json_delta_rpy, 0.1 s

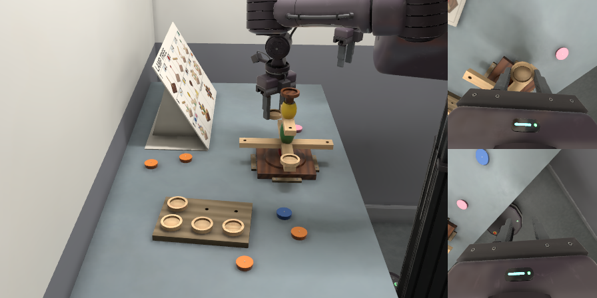R 215 -430 172, 0 0 -100, -42 -91 0, 43. L 385 -108 109, 0 0 -100, -64 -77 0, 48. Base. Camera 166 1192 764, 24 -83 -51, -96 -28 1

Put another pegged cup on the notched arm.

{"left": {"position": {"x": -4.5, "y": -1.9, "z": -1.2}, "rotation": {"roll": 0.3, "pitch": 0.0, "yaw": 0.0}, "grip": 0.35}}
